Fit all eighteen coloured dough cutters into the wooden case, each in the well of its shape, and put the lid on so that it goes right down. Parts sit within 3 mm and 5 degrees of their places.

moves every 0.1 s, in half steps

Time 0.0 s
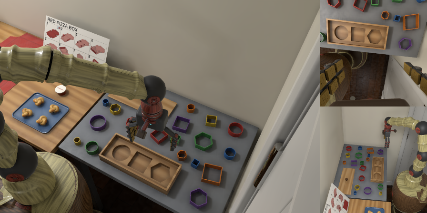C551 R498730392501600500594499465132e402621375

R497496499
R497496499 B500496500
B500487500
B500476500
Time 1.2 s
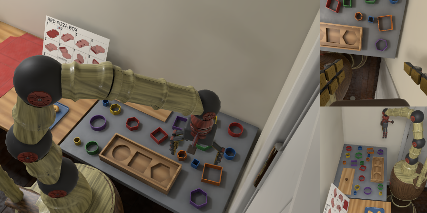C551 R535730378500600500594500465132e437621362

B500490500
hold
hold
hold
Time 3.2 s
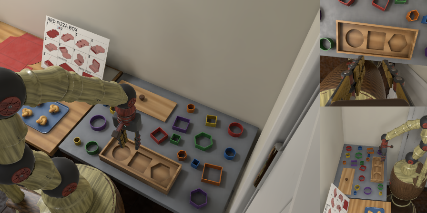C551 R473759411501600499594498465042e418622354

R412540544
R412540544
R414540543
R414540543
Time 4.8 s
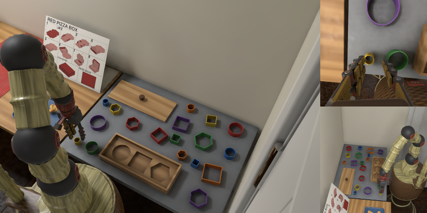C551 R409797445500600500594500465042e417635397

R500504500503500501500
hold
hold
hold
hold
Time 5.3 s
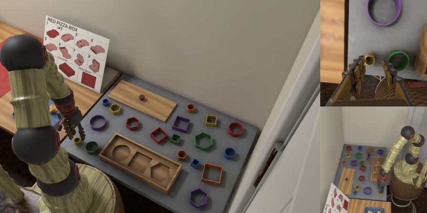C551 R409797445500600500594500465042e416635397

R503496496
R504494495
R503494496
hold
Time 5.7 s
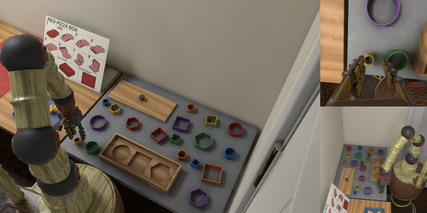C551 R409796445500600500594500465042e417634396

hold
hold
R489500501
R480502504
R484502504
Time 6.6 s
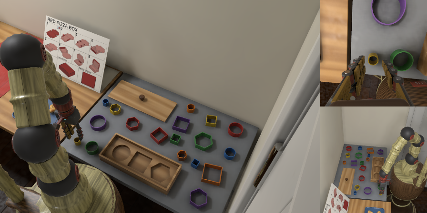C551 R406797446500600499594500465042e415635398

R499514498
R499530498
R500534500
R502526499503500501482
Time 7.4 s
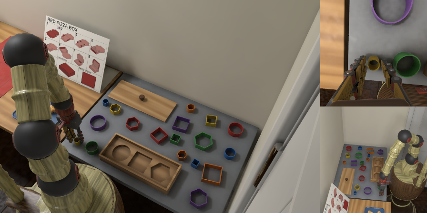C551 R406805446500600500594500465033e414640404

hold
hold
hold
hold
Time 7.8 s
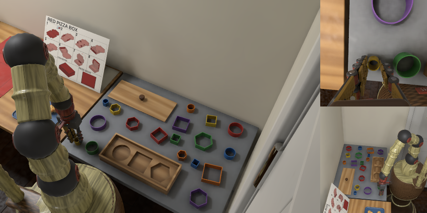C551 R406805446500600500594500465029e414640405

R501476497
R503452496
R512426493
R528418489
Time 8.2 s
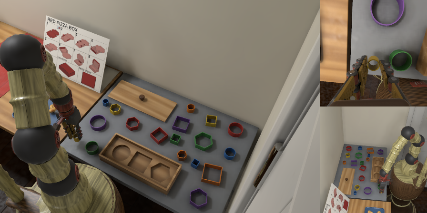C551 R408794446500600501594501465029e416635396

R554432482
R580458474
R593480469
R594492468499502498500
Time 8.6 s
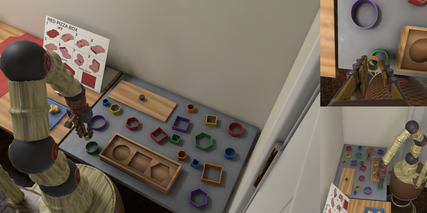C551 R424786441498600501594502465029e423629384

R594496468
R596498467498502496500
R598498466
R596498467
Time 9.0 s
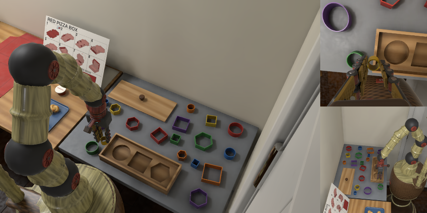C551 R445786434498600501593502464029e429628381

R593502469500502496500
R585508471
R564516476
R542522486499500498500
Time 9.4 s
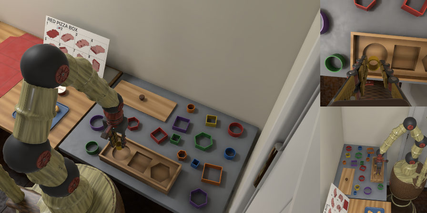C551 R461789429499600501593501463029e436630382

R518522492
R505516497
R501506497
R500502496
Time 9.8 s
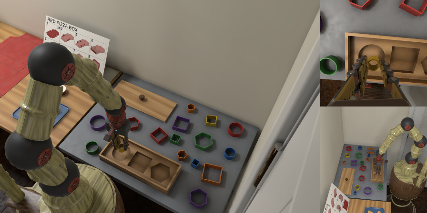C551 R462792429500600500593500463029e437631384

hold
hold
R500498500
hold
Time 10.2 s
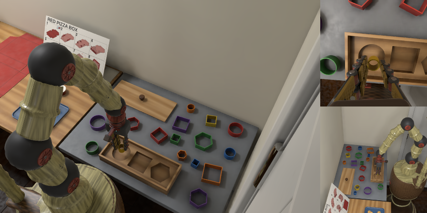C551 R462792429500600500593500463029e437631384

hold
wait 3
R500496496
hold
hold
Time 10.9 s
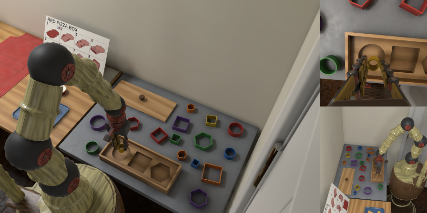C551 R462792428500600500593500463029e437631384

hold
R496500500
R492502502
hold
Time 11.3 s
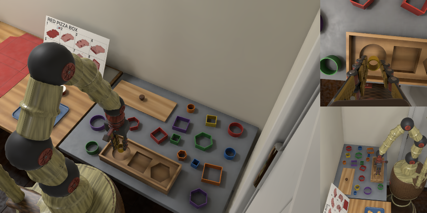C551 R461793429500600500593500463029e437631385

hold
R501498497
hold
hold
R501502497
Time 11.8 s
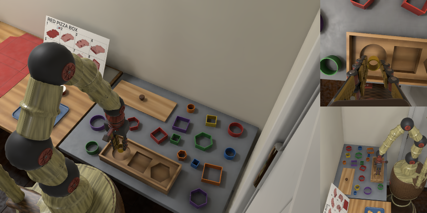C551 R461793429500600500593500463029e437631385

R501506497
R500508500
R500508500
R501508497
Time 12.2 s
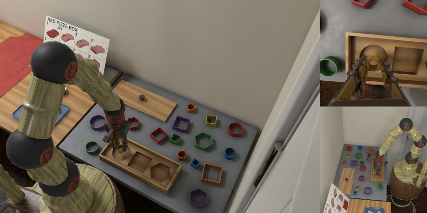C551 R461795429500600500593500463029e438633387

R501508497
R501508497
R501508497
R501508497
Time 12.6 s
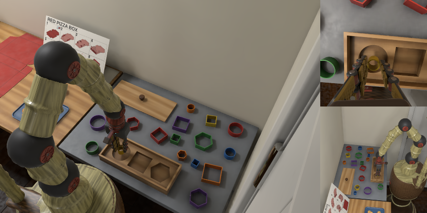C551 R461797429500600500593500463029e440634389

R499508498
R499510498
R501510497
R501508497
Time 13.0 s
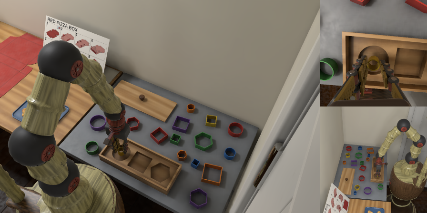C551 R461800429500600500593500463029e441635391

R501508497
R499508498
R499506498
R501504497
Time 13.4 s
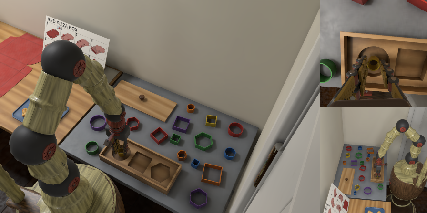C551 R461802429500600500593500463029e441636393

R501502497
hold
hold
R502498499500500500510
R501498497500500500508
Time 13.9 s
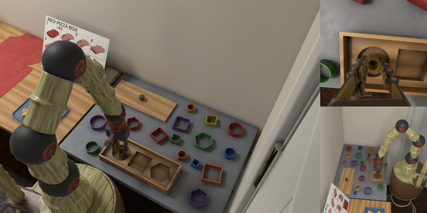C551 R461803429500600500593500463029e442637394

hold
hold
hold
hold
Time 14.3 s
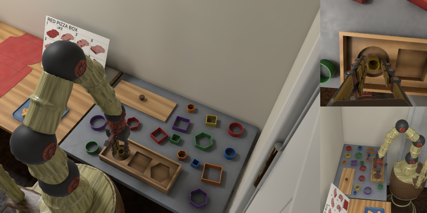C551 R461803429500600500593500463037e442637394

hold
R500480500
R503454501
R523444517
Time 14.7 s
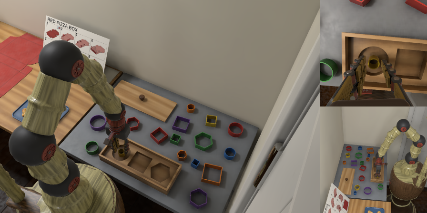C551 R461798429500600500593500463037e440634390

R554450539500500500515
R578466558
R590484567
R591496569
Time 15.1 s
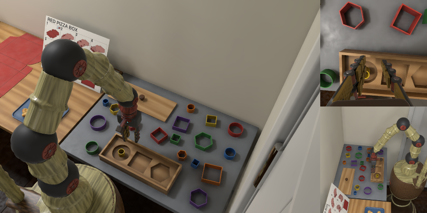C551 R475791440499600500593501463037e445634392

R590498567
R589496565501498497500
R586496565
R587496566
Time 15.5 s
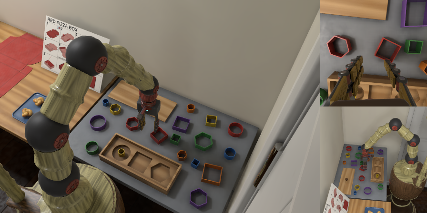C551 R495791455499600500593501464052e455640402

R588498568
R590498567
R588498568
R588496568502498499500
